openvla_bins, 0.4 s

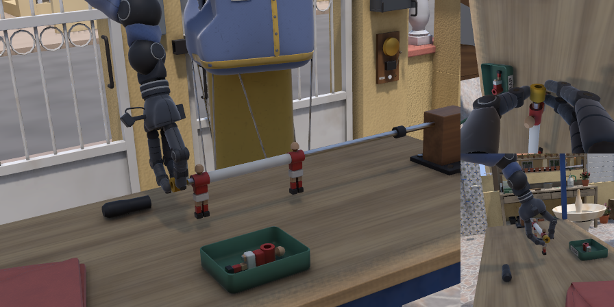R -110 56 1311, 23 97 -2, -40 12 91, 23, tips 0 -22 176, 15 23 177, -15 23 178. Camera 1378, -7 -95 -31

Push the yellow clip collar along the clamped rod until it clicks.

131 129 128 128 125 127 13 128 128 128 128 128 128 128 128 128
